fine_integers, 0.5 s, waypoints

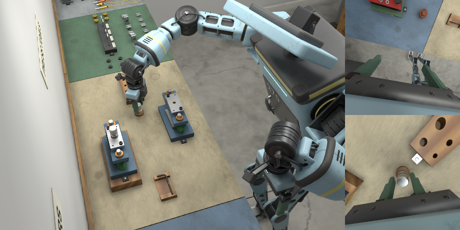R 592 -319 925, 0 0 -100, -57 -82 0, 40. L 376 398 1204, 0 0 -100, 0 -100 0, 110. Base. Camera 747 845 2060, -18 -67 -72, -95 29 -4
59162,-31871,92546,-29942,9404,-56,4032,37617,39800,120423,31394,10,-36,11000,0,0,0

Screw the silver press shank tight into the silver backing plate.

59129,-31965,92549,-29942,9406,-55,32,37616,39789,120419,31395,9,-38,11000,14,-15,1
